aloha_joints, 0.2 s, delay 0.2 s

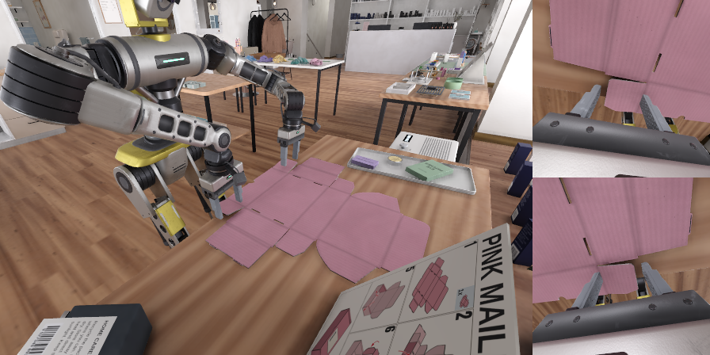R joints 95 33 -125 116 -102 54 -89, 352 -114 812, 1 8 -100, -10 -99 -8, 70. L joints 42 53 -59 113 -115 87 -134, 376 216 813, -1 -9 -100, -10 -99 9, 70. Torso joints 407. Base. Camera 726 -516 1231, -45 72 -52, 86 51 -3
[0.730, 0.929, -1.030, 1.972, -2.007, 1.525, -2.339, 0.64, 1.658, 0.583, -2.188, 2.027, -1.775, 0.949, -1.561, 0.63, 0.407, 0.000, 0.000, 0.000]

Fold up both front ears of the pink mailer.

[0.697, 0.929, -1.049, 1.962, -2.037, 1.485, -2.343, 0.64, 1.614, 0.583, -2.211, 2.054, -1.860, 0.928, -1.493, 0.63, 0.407, 0.000, 0.000, 0.000]
